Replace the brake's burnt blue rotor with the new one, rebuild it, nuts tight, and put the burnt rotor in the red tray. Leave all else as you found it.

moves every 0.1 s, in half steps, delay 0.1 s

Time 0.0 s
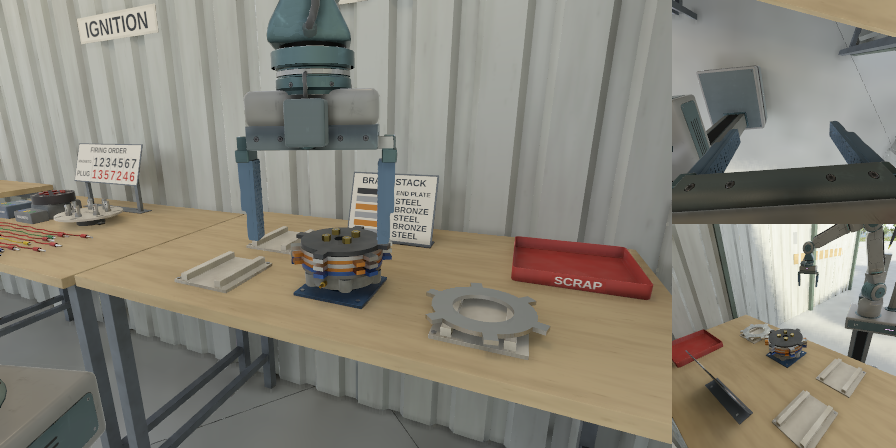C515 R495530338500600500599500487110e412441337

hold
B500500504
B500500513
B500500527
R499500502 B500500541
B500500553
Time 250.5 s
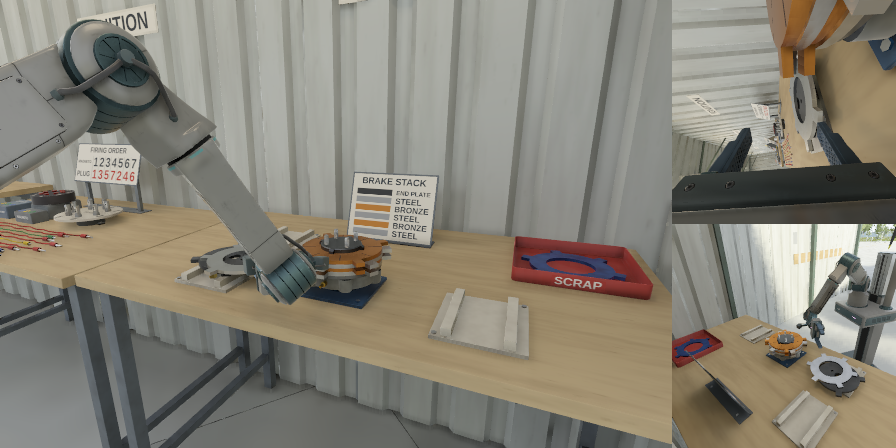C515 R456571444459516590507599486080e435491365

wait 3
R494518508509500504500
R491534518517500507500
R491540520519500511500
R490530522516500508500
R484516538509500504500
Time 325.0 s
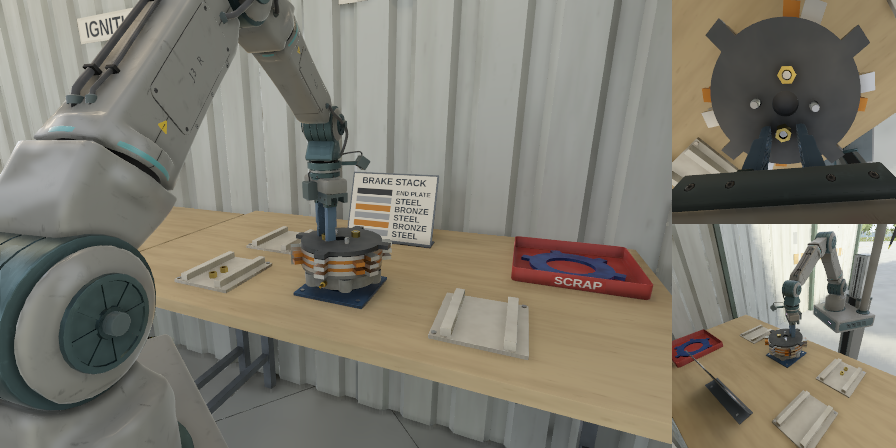C515 R494564448500600500557500418030e468464375

R498500499500380500500
R501500498500380500500
R500500500500380500500
R500500500500380500500
R500500500501378498500
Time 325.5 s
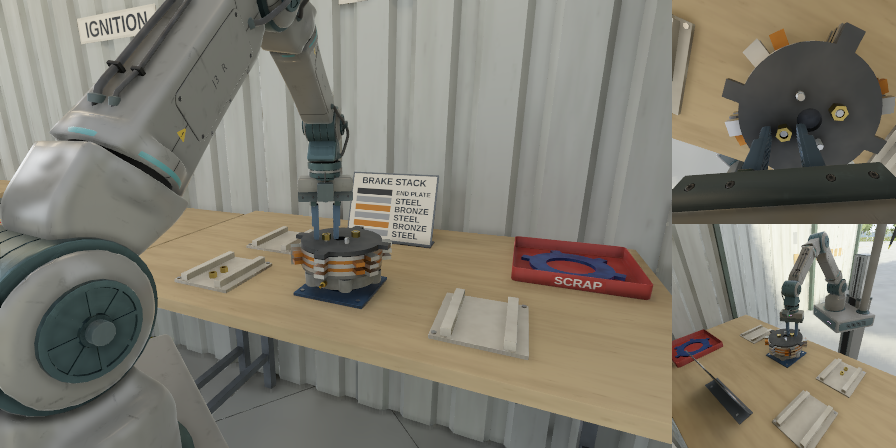C515 R493565448500600500596500527030e478465372

R500500500501378498500
R500500500500380500500
R500500500498380499500
R500500500500380500500
R500500500500380500500
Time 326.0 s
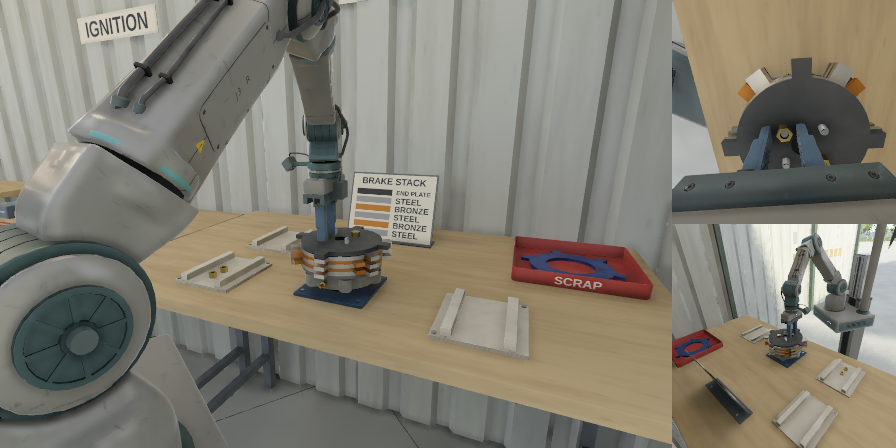C515 R493565448500600500517500598030e487468369

R502500501500380500500
R500500500500378500500
R500500500500382500500
R500500500501398498500
R500500500501420498470
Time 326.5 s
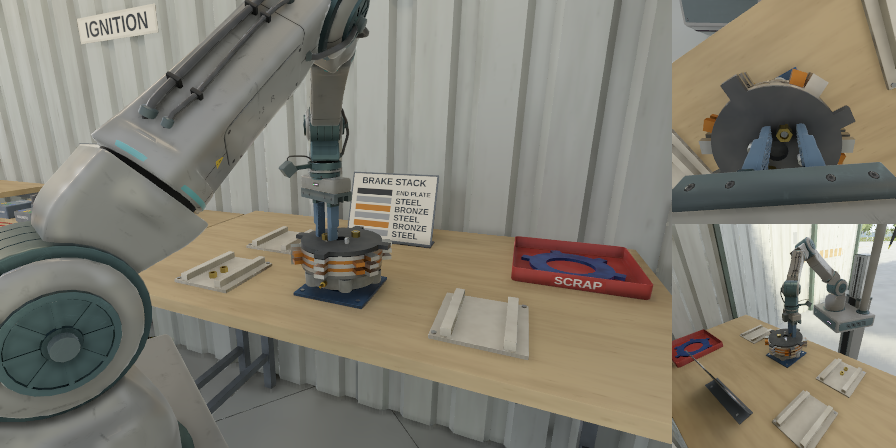C515 R493565449500600500422500563030e496472367

R498500499500454500500
hold
R500500500500498500500
R500500500500508500500
R500500500500550500500
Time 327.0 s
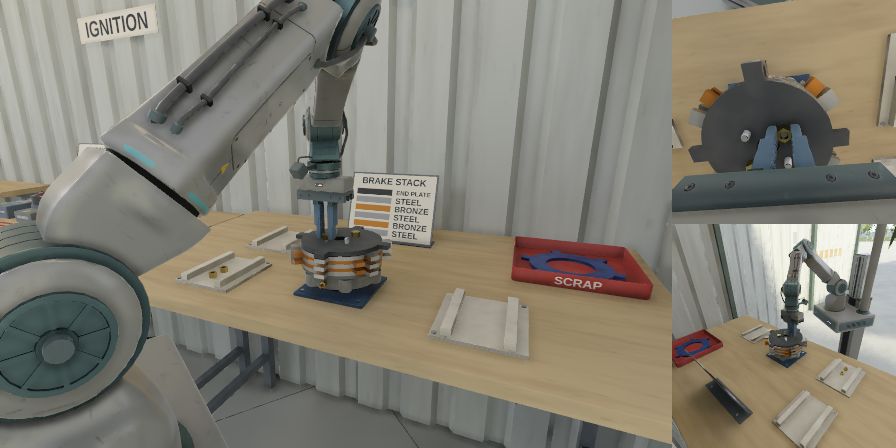C515 R493565448500600500412500547016e498473367

R500500500500596500500
R501500498500616500500
R501500498500620500500
R501500498502620501500
R501500498502620501500
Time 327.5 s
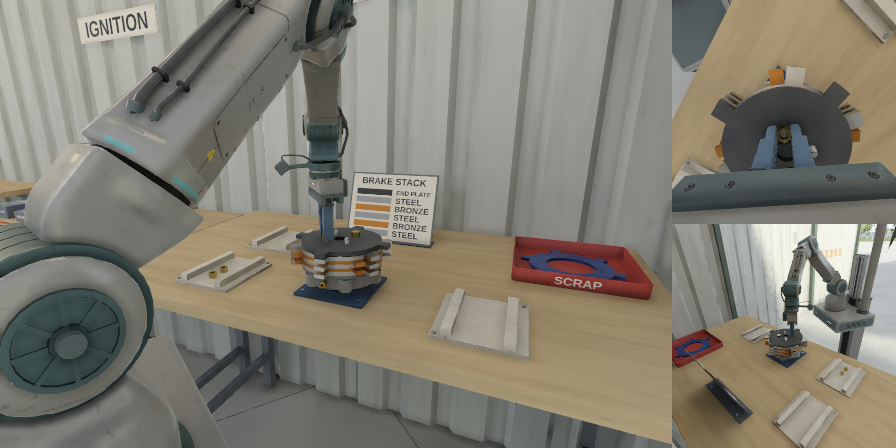C515 R493565448500600500482500598016e491469368

R501500498500622500500
R501500498499622502500
R501500498499620502500
R501500498499620502500
R499500497500622500500
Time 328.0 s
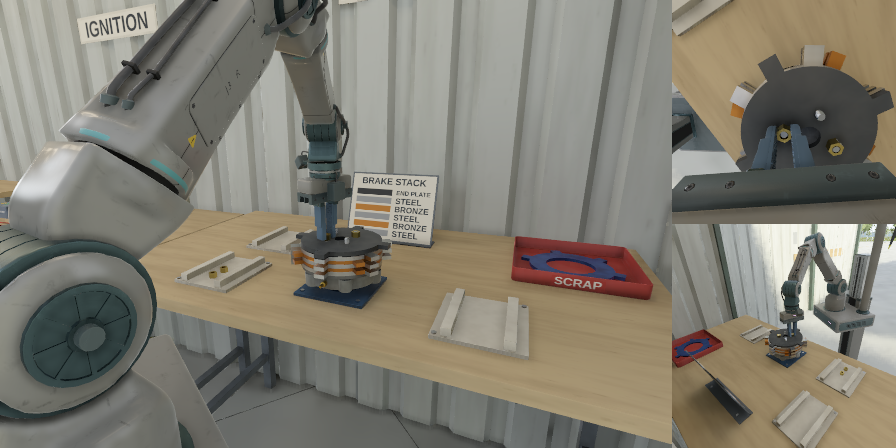C515 R493565448500600500581500559016e482466371

R499500497500622500500
R499500497499620502500
R499500497499620502500
R499500497499620502500
R499500497499620502500
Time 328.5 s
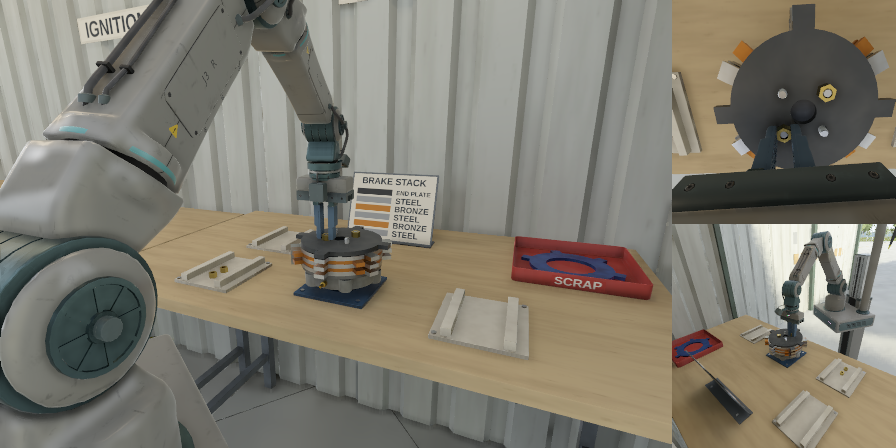C515 R493565448500600500582500443016e471464374

R499500497499620502500
R499500497499622502500
R499500497499622502500
R499500497500620500500
R499500497500620500500
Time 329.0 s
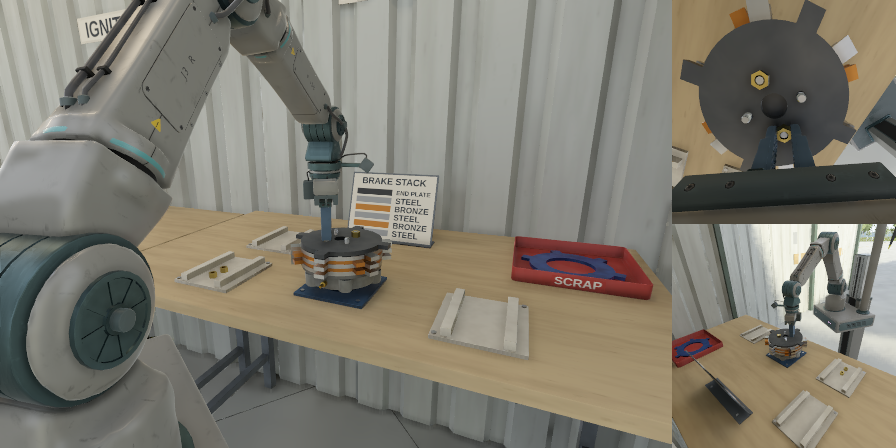C515 R494565448500600500484500401016e463464377

R501500496500612500500
R499500497500570500500
R499500497500526500500
hold
hold
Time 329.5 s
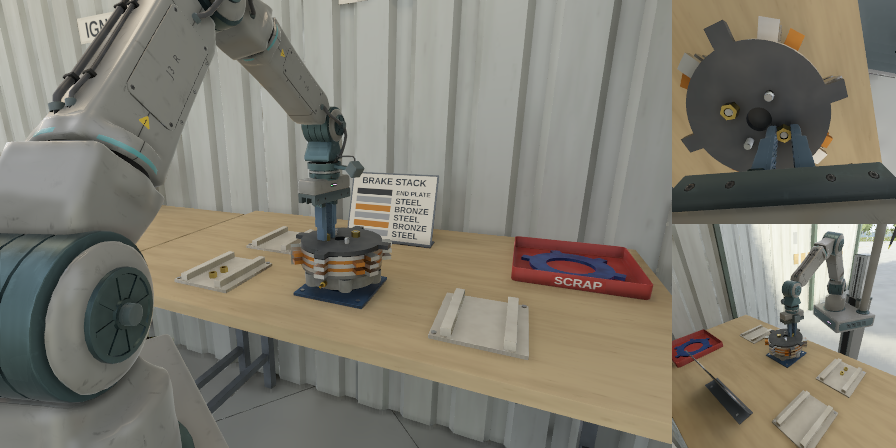C515 R494565448501600500435500424016e458465378

R499500497500498500514
hold
hold
R500500500
R500500500500492500500
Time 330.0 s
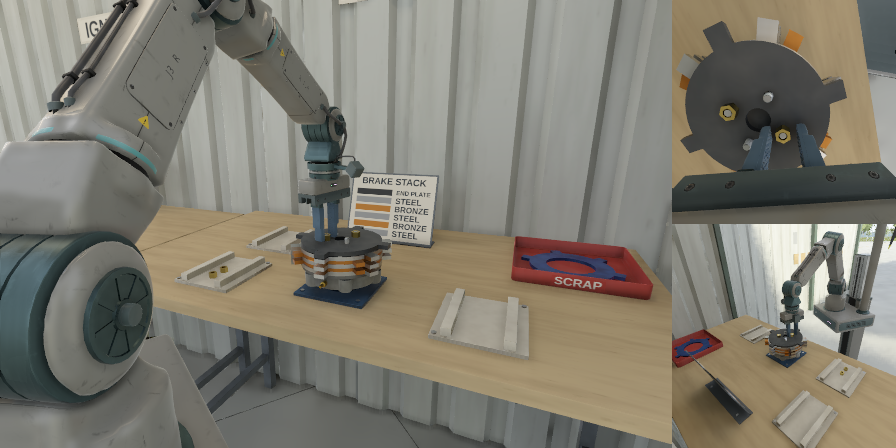C515 R494565448500600500435500424030e459465378

R500500500500450500500
R500500500500406500500
R500498500500384500500
R500498500500380500500
R500500500500378500500
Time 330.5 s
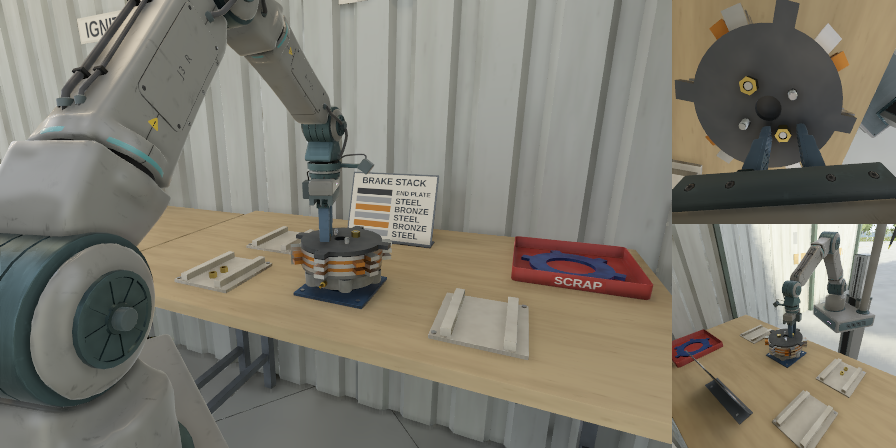C515 R493565448500600500510500400030e465464376

R500500500500378500500
R500500500500380500500
R500500500500380500500
R500500500498378499500
R501500498501378498500
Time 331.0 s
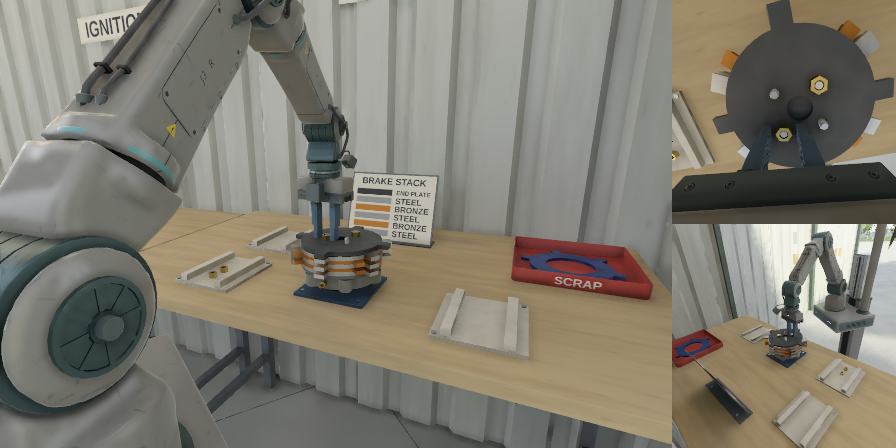C515 R493565448500600500594500467030e474464373

R500500500501380498500
R500500500500380500500
R500500500498380499500
R502500501500380500500
R500500500500380500500
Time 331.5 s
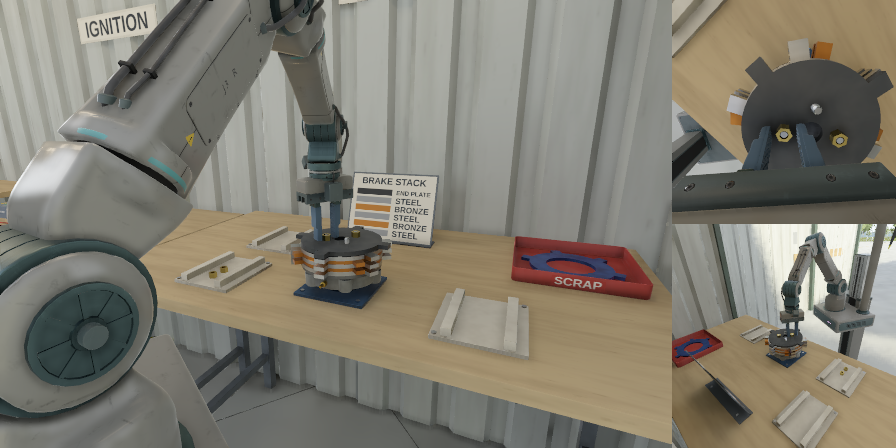C515 R493565448500600500578500562030e481465371

R500500500500380500500
R500500500500378500500
R500500500500384500500
R500500500501414498500
R500500500501448498500
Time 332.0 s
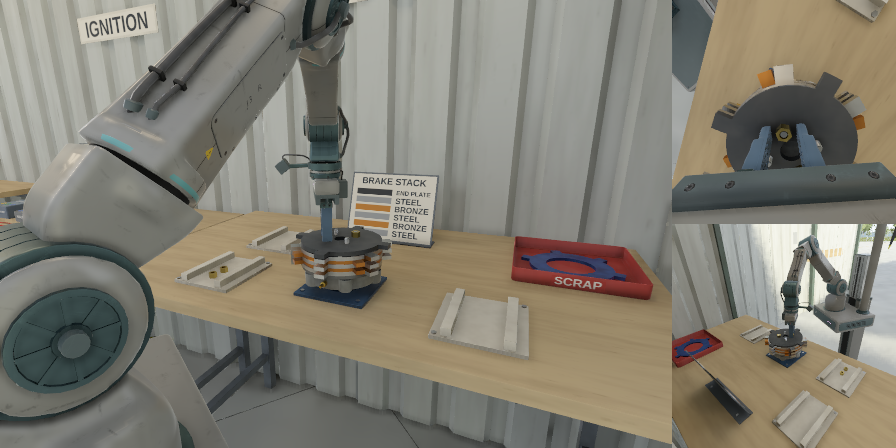C515 R493565448500600500482500598030e490469369

R498500499500476500500
R500500500500492500470
R500500500500500500500
R500500500
hold
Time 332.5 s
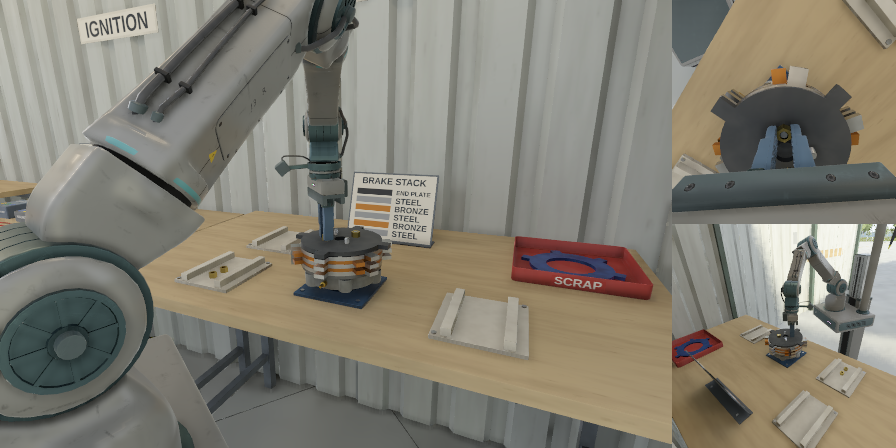C515 R493565448500600500466500594016e492469368

R500500500500508500500
R500500500500550500500
R500500500500594500500
R500500500500616500500
R500500500502620501500
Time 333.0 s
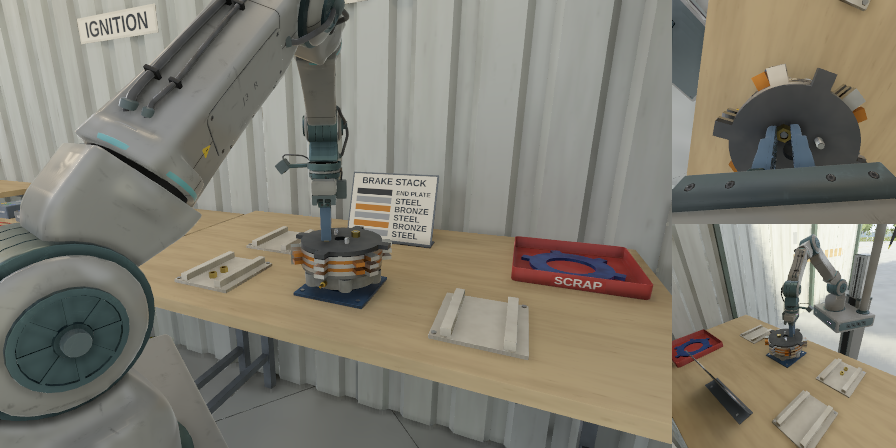C515 R493565448500600500512500599016e489468369

R500500500502622501500
R500500500500622500500
R500500500500620500500
R500500500500620500500
R501500498500620500500
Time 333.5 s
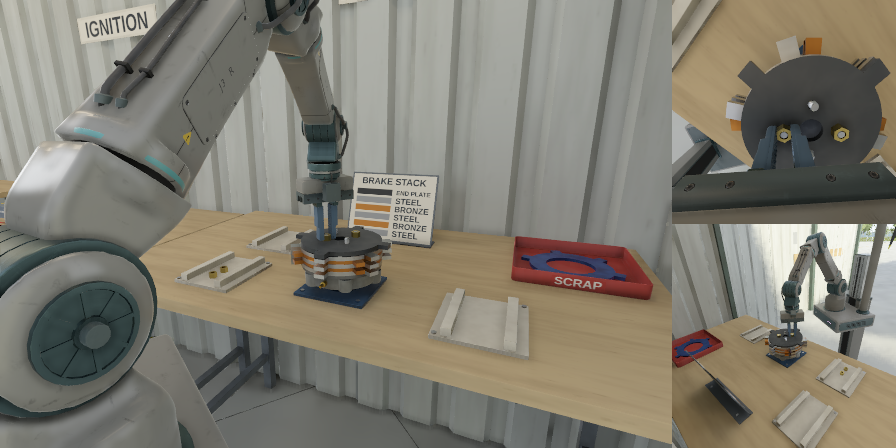C515 R493565448500600500595500532016e479465371

R501500498502622501500
R501500498502622501500
R501500498499620502500
R501500498499620502500
R499502497500620500500
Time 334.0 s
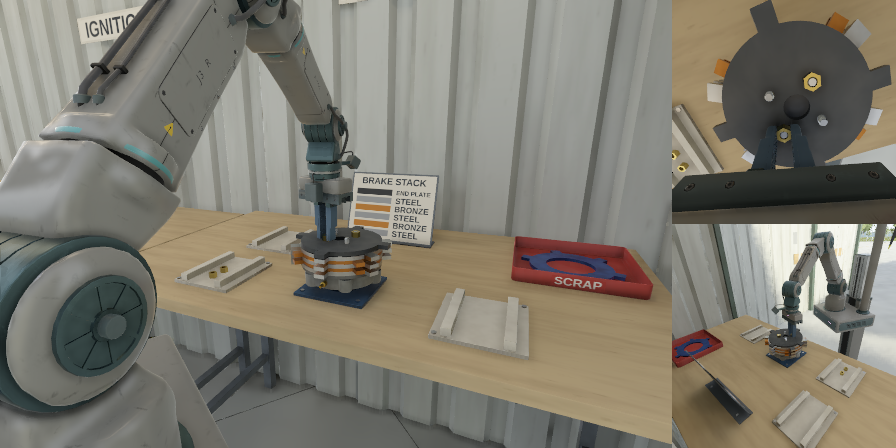C515 R493565448500600500561500421016e469464375

R499502497500622500500
R499502497500622500500
R499502497500620500500
R499502497499620502500
R499502497499620502500
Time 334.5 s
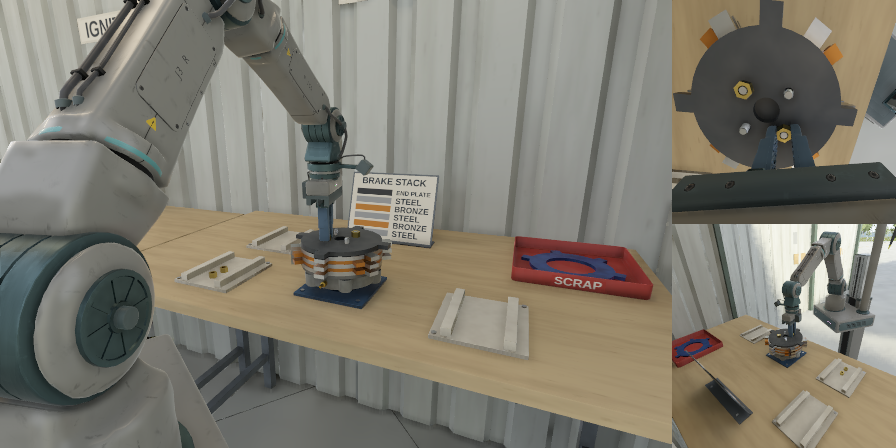C515 R493565448500600500454500411016e460465378

R499502497500618500500
R499502497500604500500
R499502497500584500500
R499502497500550500500
R499502497500520500500
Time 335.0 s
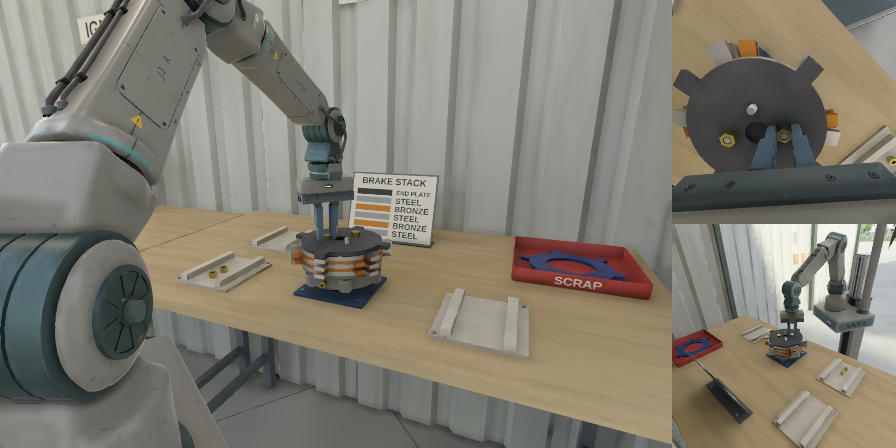C515 R494565448500600500404500471018e455466380

hold
hold
R500502500499502502513
hold
R500500500500500500500
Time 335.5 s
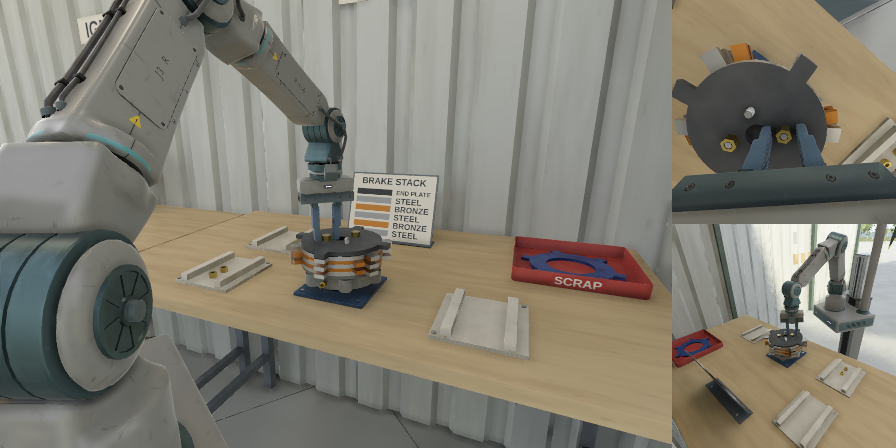C515 R494565448500600500403500475031e454466380

hold
R496486499500496500500
R488464504500488500500
R458458515500462500500
R418476532500426500500
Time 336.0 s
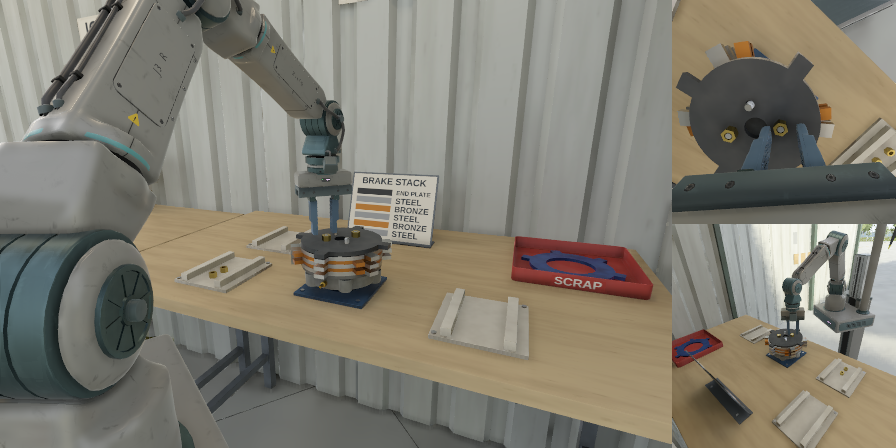C515 R490559449500600500407500462031e453464378

R392496543499400497500
R385508546501390498500
R388516541500390500500
R394528540500390500500
R399542538500390500500
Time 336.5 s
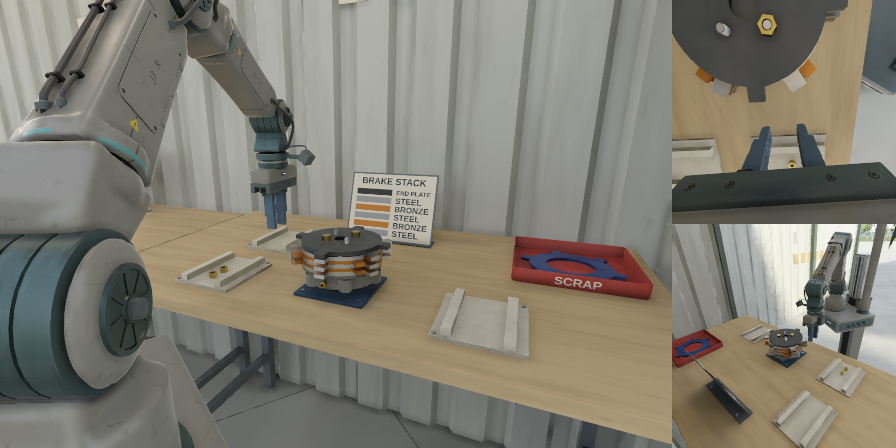C515 R460562461501600500481500402031e447467381

R405550537500390500500
R409558535500390500500
R410564534500388500500
R417562531500394500500
R428556529500408500500
